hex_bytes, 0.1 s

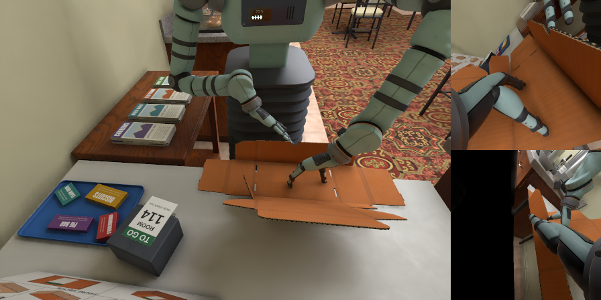R 112 507 637, 0 100 -2, 76 -1 -65, 30, tips 46 87 62, 22 121 81, 2 138 72. L 207 531 456, -4 100 -1, 100 4 7, 81, tips 13 11 103, 18 -89 104, 3 -90 105. Base. Camera 1324, -4 66 75, 100 6 0

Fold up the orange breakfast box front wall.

78B73781681B7FD7C6B238008008008008008008157DE82E80080080080080080000080C7F1801800800800800800800800800800
